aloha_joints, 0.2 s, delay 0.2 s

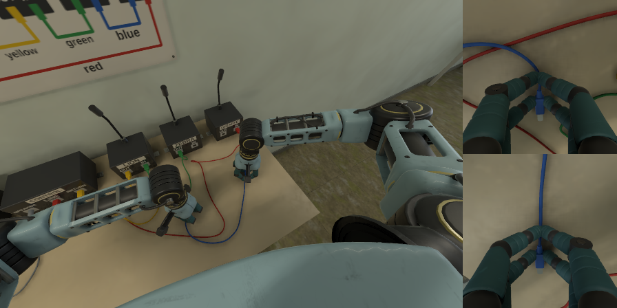R joints 74 49 -98 115 71 -76 -1, 395 -161 16, 0 1 -100, 35 94 1, 0, tips 19 -3 131, 19 6 132, -19 11 130, -19 -12 130. L joints 53 35 -84 123 -124 93 137, 313 69 16, 0 0 -100, 62 78 0, 0, tips 18 2 130, 19 -7 131, -19 -11 130, -19 11 131. Torso joints 652. Base. Head -17 55. Camera 122 -21 581, 55 -17 -82, -29 -96 0
[0.926, 0.611, -1.466, 2.147, -2.159, 1.625, 2.389, 0.00, 0.018, 0.002, 0.130, 0.019, -0.007, 0.131, -0.019, -0.011, 0.130, -0.019, 0.011, 0.131, 1.284, 0.858, -1.714, 2.002, 1.243, -1.321, -0.018, 0.00, 0.019, -0.003, 0.131, 0.019, 0.006, 0.132, -0.019, 0.011, 0.130, -0.019, -0.012, 0.130, 0.652, 0.000, 0.000, 0.000, -0.298, 0.961]

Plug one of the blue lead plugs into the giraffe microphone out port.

[0.926, 0.610, -1.466, 2.145, -2.157, 1.627, 2.388, 0.20, 0.019, 0.020, 0.131, 0.019, -0.022, 0.132, -0.019, -0.021, 0.131, -0.019, 0.021, 0.132, 1.284, 0.858, -1.716, 2.001, 1.242, -1.319, -0.017, 0.20, 0.019, -0.021, 0.131, 0.019, 0.021, 0.131, -0.019, 0.021, 0.131, -0.019, -0.021, 0.131, 0.651, 0.000, 0.000, 0.000, -0.299, 0.961]
